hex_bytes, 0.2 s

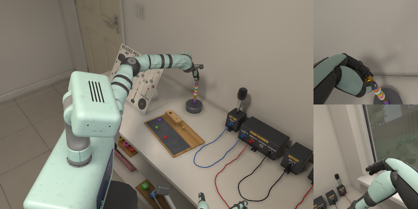R 151 542 331, 45 44 78, 90 -21 -39, 81, tips 13 -10 103, 18 89 104, 3 90 105. L 222 773 1214, 32 94 -8, -20 -1 -98, 7, tips 16 -30 103, 20 -50 105, 5 -49 103. Base. Camera 981, 0 62 79, 100 0 0

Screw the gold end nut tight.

8047FB8018008008000008008008008008008008008008007F67ED7EC680803C29FFF7FF7BD7DD7F78337E780581F7F77FF7FF7FD
